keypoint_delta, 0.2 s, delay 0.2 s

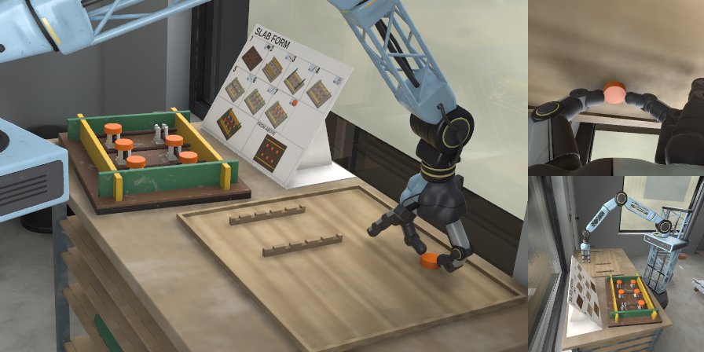R 357 736 1411, 9 99 12, -61 -4 79, 32, tips 0 -30 158, 30 123 159, 0 25 160, -30 123 159. Camera 1556, 2 39 92, 100 -6 0

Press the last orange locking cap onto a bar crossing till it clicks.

R500490500491500512509501488t500502499i500496503m500496499r500496503
